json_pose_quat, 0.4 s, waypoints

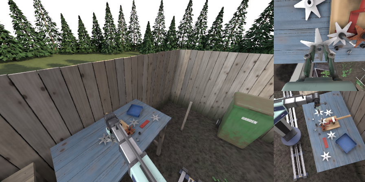R 459 495 129, 0 0 -100, 87 -49 0, 27. Base. Camera 43 192 840, 85 21 -48, 24 -97 0
{"arm": {"position": [0.459, 0.495, 0.129], "rotation": [0.001, 0.864, 0.503, 0.000], "gripper": 0.027}, "base": [0.000, 0.000, 0.000]}

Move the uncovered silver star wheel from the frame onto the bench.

{"arm": {"position": [0.421, 0.509, 0.030], "rotation": [-0.001, 0.864, 0.503, 0.000], "gripper": 0.000}}
